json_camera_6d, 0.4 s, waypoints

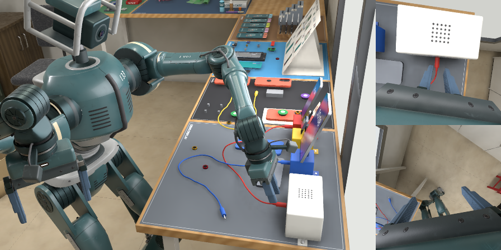R -251 150 769, 7 86 50, -90 27 -35, 110. L 234 189 1107, 36 85 37, -37 50 -78, 27. Base. Camera 818, -7 -86 -51
{"right": {"position": [-0.251, 0.150, 0.769], "rotation": [0.439, 0.427, -0.790, -0.896, 0.274, -0.350], "gripper": 0.110}, "left": {"position": [0.234, 0.189, 1.107], "rotation": [0.854, -0.142, -0.500, -0.374, 0.500, -0.781], "gripper": 0.027}, "base": [0.000, 0.000, 0.000]}

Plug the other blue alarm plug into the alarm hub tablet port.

{"right": {"position": [-0.251, 0.150, 0.769], "rotation": [0.439, 0.427, -0.790, -0.896, 0.274, -0.350], "gripper": 0.110}, "left": {"position": [0.173, 0.179, 1.110], "rotation": [0.623, 0.051, -0.780, -0.730, 0.396, -0.557], "gripper": 0.027}, "base": [0.000, 0.000, 0.000]}
